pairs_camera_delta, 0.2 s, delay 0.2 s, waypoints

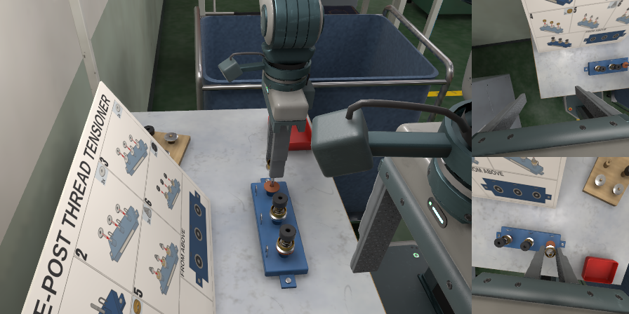R 69 11 692, -2 75 66, -8 -66 75, 29. L 129 142 313, -2 75 66, -10 -66 75, 128. Base. Camera 555, 2 -75 -66

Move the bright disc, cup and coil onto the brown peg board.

R: position x=-29 y=-29 z=+1 rotation rx=-0.2 ry=-0.1 rz=+0.1 grip=-29 | L: position x=+1 y=-1 z=+0 rotation rx=-0.1 ry=+0.0 rz=+0.0 | base forward=+1 left=+1 turn_left=+0.0
